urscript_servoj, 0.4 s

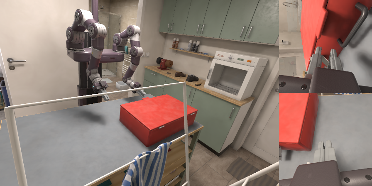R joints -13 43 59 96 1 -68 0, 426 -104 1029, 74 17 -65, 22 -98 0, 4. L joints 15 59 88 56 2 -90 -89, 372 282 974, 88 28 -39, -37 -12 -92, 19. Torso joints 972. Base. Camera 1220 -514 1462, -69 61 -38, 61 78 13
servoj([-0.2347, 0.7584, 1.0245, 1.6778, 0.0118, -1.1817, 0.0055]) # right
rq_move(244) # right
servoj([0.2695, 1.0351, 1.5319, 0.9782, 0.0311, -1.5756, -1.5564]) # left
rq_move(204) # left
set_torso([0.972])
set_base([0.000, 0.000, 0.0000])

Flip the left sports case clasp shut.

rq_move(236) # right
servoj([0.4032, 1.0712, 1.5091, 0.9523, 0.0049, -1.5527, -1.5718]) # left
rq_move(223) # left
set_base([0.000, 0.000, -0.0001])
